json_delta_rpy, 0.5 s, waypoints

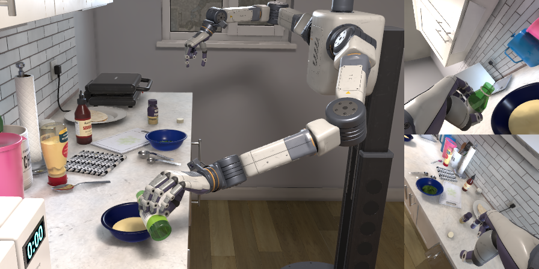R 550 -337 255, 0 0 -100, 91 41 0, 37, tips 15 11 125, 15 83 126, 6 43 74, -10 40 66, -22 39 59. L 643 698 103, 60 49 -63, -51 -37 -78, 38, tips 17 -16 125, 21 -70 126, 4 -69 126, -13 -65 121, -28 -61 109. Camera 551 1602 585, -2 -95 -32, -100 1 2

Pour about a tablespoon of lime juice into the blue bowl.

{"right": {"position": {"x": -0.2, "y": -0.4, "z": 0.2}, "thumb": {"thumb_x": 0.0, "thumb_y": 0.1, "thumb_z": 0.0}, "index": {"index_x": 0.1, "index_y": 1.0, "index_z": -0.1}, "middle": {"middle_x": 0.0, "middle_y": 0.1, "middle_z": -0.3}, "ring": {"ring_x": 0.0, "ring_y": 0.1, "ring_z": -0.4}, "little": {"little_x": 0.2, "little_y": 0.0, "little_z": 0.0}}, "left": {"position": {"x": -0.2, "y": -0.2, "z": 0.5}, "grip": 0.25, "thumb": {"thumb_x": 3.0, "thumb_y": -46.1, "thumb_z": -17.0}, "index": {"index_x": -1.0, "index_y": 27.7, "index_z": -10.0}, "middle": {"middle_x": 0.3, "middle_y": 15.6, "middle_z": -5.4}, "ring": {"ring_x": 0.3, "ring_y": 3.5, "ring_z": -1.1}, "little": {"little_x": 0.1, "little_y": -0.4, "little_z": 0.0}}}
